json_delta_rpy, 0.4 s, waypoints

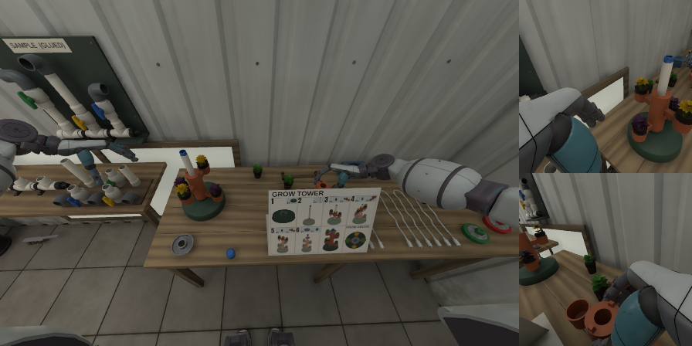R 613 -324 124, -33 58 -74, 87 49 0, 52, tips 21 23 153, 30 95 155, 6 95 154. L 613 539 282, -21 -37 -90, -87 50 0, 119, tips 22 14 152, 30 -130 154, 6 -130 154. Base. Camera 134 -4 785, 66 -2 -75, -4 -100 0

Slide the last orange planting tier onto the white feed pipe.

{"right": {"position": {"x": 2.6, "y": 122.4, "z": 103.5}, "rotation": {"roll": -0.3, "pitch": -0.1, "yaw": -4.1}, "grip": 0.31, "thumb": {"thumb_x": 1.5, "thumb_y": 24.5, "thumb_z": -4.9}, "index": {"index_x": -0.6, "index_y": -17.9, "index_z": -3.1}, "middle": {"middle_x": 0.7, "middle_y": -9.9, "middle_z": -2.2}}, "left": {"position": {"x": -0.1, "y": 0.4, "z": -0.4}}, "base": {"forward": 0.0, "left": -0.1, "turn_left": 0.0}}
